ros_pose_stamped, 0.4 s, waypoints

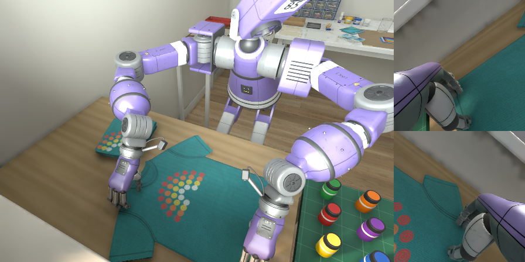R 674 -163 804, 0 0 -100, 100 1 0, 43, tips 15 18 124, 21 76 125, 4 76 125, -12 77 122. L 671 204 804, 0 0 -100, -100 0 0, 44, tips 15 -17 124, 21 -76 125, 4 -76 125, -12 -77 122. Base. Camera 913 176 1404, -66 -33 -67, -44 90 -1
right_pose: {position: {x: 0.6736, y: -0.1628, z: 0.8044}, orientation: {x: -0.704, y: -0.710, z: 0.001, w: 0.001}}
right_gripper: {position: 0.0431}
right_thumb: {thumb_x: 0.0151, thumb_y: 0.0179, thumb_z: 0.1244}
right_index: {index_x: 0.0210, index_y: 0.0760, index_z: 0.1254}
right_middle: {middle_x: 0.0041, middle_y: 0.0759, middle_z: 0.1251}
right_ring: {ring_x: -0.0124, ring_y: 0.0771, ring_z: 0.1217}
left_pose: {position: {x: 0.6712, y: 0.2040, z: 0.8044}, orientation: {x: -0.707, y: 0.707, z: 0.000, w: 0.000}}
left_gripper: {position: 0.0438}
left_thumb: {thumb_x: 0.0153, thumb_y: -0.0174, thumb_z: 0.1239}
left_index: {index_x: 0.0210, index_y: -0.0762, index_z: 0.1252}
left_middle: {middle_x: 0.0041, middle_y: -0.0762, middle_z: 0.1252}
left_ring: {ring_x: -0.0124, ring_y: -0.0770, ring_z: 0.1217}
base: {forward: 0.0000, left: 0.0000, turn_left: 0.000}

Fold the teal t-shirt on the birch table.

right_pose: {position: {x: 0.6735, y: -0.1628, z: 0.7967}, orientation: {x: -0.704, y: -0.710, z: 0.001, w: 0.001}}
right_thumb: {thumb_x: 0.0152, thumb_y: 0.0179, thumb_z: 0.1244}
right_index: {index_x: 0.0209, index_y: 0.0754, index_z: 0.1255}
right_middle: {middle_x: 0.0041, middle_y: 0.0761, middle_z: 0.1252}
right_ring: {ring_x: -0.0124, ring_y: 0.0774, ring_z: 0.1217}
left_pose: {position: {x: 0.6711, y: 0.2040, z: 0.7965}, orientation: {x: -0.707, y: 0.707, z: 0.000, w: 0.000}}
left_gripper: {position: 0.0443}
left_thumb: {thumb_x: 0.0154, thumb_y: -0.0171, thumb_z: 0.1239}
left_index: {index_x: 0.0209, index_y: -0.0764, index_z: 0.1252}
left_middle: {middle_x: 0.0041, middle_y: -0.0764, middle_z: 0.1252}
left_ring: {ring_x: -0.0125, ring_y: -0.0772, ring_z: 0.1216}
base: {forward: 0.0000, left: -0.0002, turn_left: 0.000}
